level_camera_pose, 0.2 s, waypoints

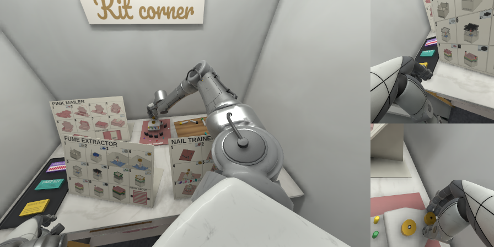R -240 593 742, 1 100 0, -76 1 65, 31, tips 15 27 134, 26 74 136, 7 74 135, -11 44 71. L -411 527 58, 0 100 0, 80 0 -61, 104, tips 9 10 133, 25 -112 135, 6 -113 135, -11 -113 131. Base. Head -53 41. Camera 659, 0 66 75, 100 0 0
R440648436501600500424501565031t500500500i500500500m500500500r500500500 L397632265500600500580500439104t500500500i500500500m500500500r500500500 B500500500 E500500

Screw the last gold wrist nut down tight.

R440648436501600501416500554031 E501500
